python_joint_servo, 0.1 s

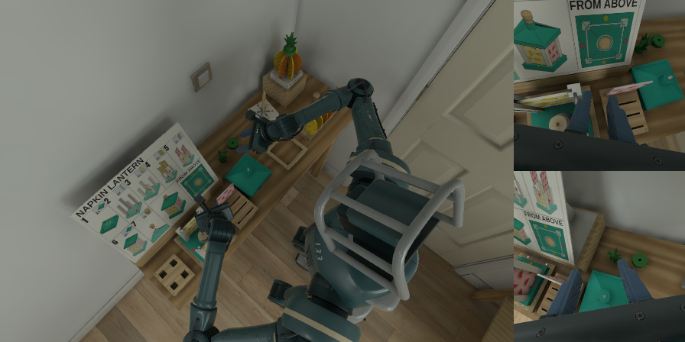R joints 65 65 -62 130 -126 71 49, 480 -212 256, 65 18 -74, 27 -96 0, 50. L joints 60 33 -66 117 -132 76 36, 477 30 195, 47 -38 -80, -62 -78 0, 22. Torso joints 434. Base. Camera 205 239 1247, 17 -35 -92, -90 -44 1
right.servo_j([1.140, 1.126, -1.084, 2.263, -2.192, 1.247, 0.848])
right.gripper.move(0.050)
left.servo_j([1.056, 0.581, -1.155, 2.039, -2.296, 1.328, 0.636])
left.gripper.move(0.022)
torso.move(0.434)
base.move(0.000, 0.000, 0.000)

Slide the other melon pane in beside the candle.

left.servo_j([1.077, 0.571, -1.156, 1.976, -2.174, 1.248, 0.430])
